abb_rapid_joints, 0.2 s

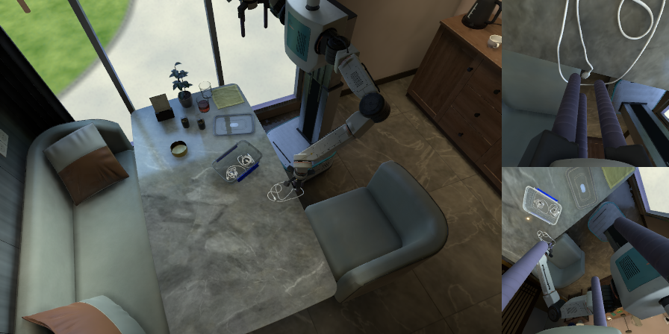R joints 145 17 81 88 99 124 -152, 427 38 1438, 0 0 -100, 0 -100 0, 116. L joints 86 80 55 96 -80 -59 -130, 459 537 773, 0 -1 -100, 28 -96 1, 28. Torso joints 836. Camera 1035 1133 2218, -25 -49 -84, -86 51 -5
T_ROB_R: MoveAbsJ [145.4,17.0,80.6,87.9,99.1,124.2,-152.2], vmax, fine, tool0;
T_ROB_R: g_MoveTo 116.0;
T_ROB_L: MoveAbsJ [85.7,79.7,54.6,95.9,-79.9,-58.9,-129.6], vmax, fine, tool0;
T_ROB_L: g_MoveTo 27.6;
Set_torso [835.8];

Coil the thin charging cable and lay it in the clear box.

T_ROB_L: MoveAbsJ [85.5,79.4,54.5,95.5,-79.8,-58.5,-130.4], vmax, fine, tool0;
